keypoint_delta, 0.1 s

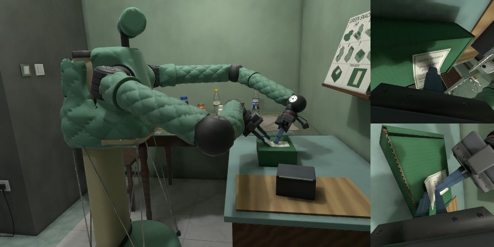R 356 362 1150, 69 71 -15, 69 -70 -15, 14. L 402 372 1141, -56 75 -35, -19 -53 -83, 0. Base. Camera 463, -1 23 97, 100 6 0

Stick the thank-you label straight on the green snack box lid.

R499499500497503502503497501 L500503500500497495501502503 B500500500
